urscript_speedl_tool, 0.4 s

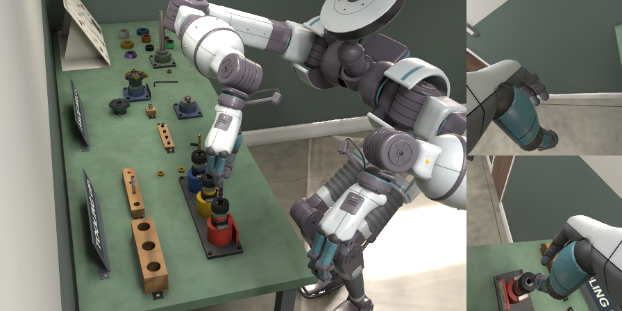R 8 820 1094, -1 100 -1, -43 -2 -90, 10, tips 21 37 152, 23 79 154, 9 57 81. L 236 815 821, 1 100 0, 65 0 76, 62, tips 21 -17 154, 34 -99 155, 9 -99 155. Camera 1851, 2 57 82, 100 -4 0

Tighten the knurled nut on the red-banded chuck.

speedl(in_tool([0.001, 0.000, -0.004, 0.01, -0.01, 0.00]), a=5) # right
rq_move(218) # right
set_thumb([0.000, 0.000, 0.000]) # right
set_index([0.000, 0.000, 0.000]) # right
set_middle([-0.002, 0.000, 0.017]) # right
speedl(in_tool([0.000, 0.000, 0.000, 0.00, 0.00, 0.00]), a=5) # left
rq_move(121) # left
set_thumb([0.000, 0.000, 0.000]) # left
set_index([0.000, 0.000, 0.000]) # left
set_middle([0.000, 0.000, 0.000]) # left
